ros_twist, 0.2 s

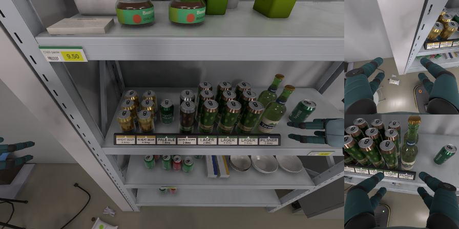R 421 -402 206, 70 9 -70, 13 -99 0, 70, tips 19 -43 131, 19 43 131, -19 43 131, -19 -42 131. L 351 429 207, 70 -10 -71, -14 -99 0, 76, tips 18 46 131, 19 -46 131, -19 -46 131, -19 46 131. Base. Head 0 45. Camera 133 1 557, 71 0 -71, 0 -100 0

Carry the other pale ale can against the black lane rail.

right_twist: {linear: {x: 0.000, y: 0.011, z: 0.003}, angular: {x: -0.01, y: 0.00, z: 0.00}}
right_gripper: {position: 0.070}
right_thumb: {thumb_x: 0.000, thumb_y: 0.000, thumb_z: 0.000}
right_index: {index_x: 0.000, index_y: 0.000, index_z: 0.000}
right_middle: {middle_x: 0.000, middle_y: 0.000, middle_z: 0.000}
right_ring: {ring_x: 0.000, ring_y: 0.000, ring_z: 0.000}
left_twist: {linear: {x: 0.000, y: 0.011, z: -0.004}, angular: {x: -0.01, y: 0.00, z: 0.00}}
left_gripper: {position: 0.076}
left_thumb: {thumb_x: 0.000, thumb_y: 0.000, thumb_z: 0.000}
left_index: {index_x: 0.000, index_y: 0.000, index_z: 0.000}
left_middle: {middle_x: 0.000, middle_y: 0.000, middle_z: 0.000}
left_ring: {ring_x: 0.000, ring_y: 0.000, ring_z: 0.000}
cmd_vel: {linear: {x: 0.000, y: -0.049}, angular: {z: 0.00}}
head: {pan: 0.00, tilt: 0.00}
